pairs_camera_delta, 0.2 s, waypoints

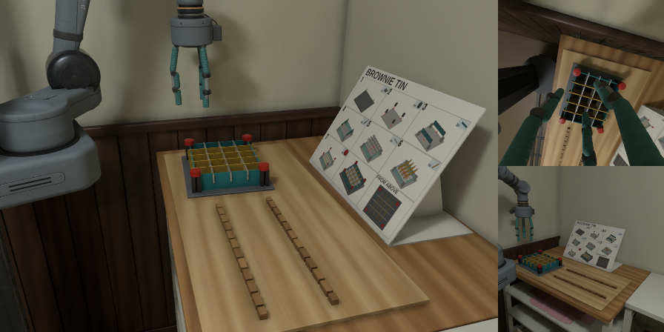R -138 -173 1072, 0 91 41, 32 -39 86, 72. Base. Camera 470, 0 -91 -41

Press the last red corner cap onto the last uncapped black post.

position x=+2 y=-5 z=-4 rotation rx=-0.3 ry=-0.1 rz=+0.3 grip=+8
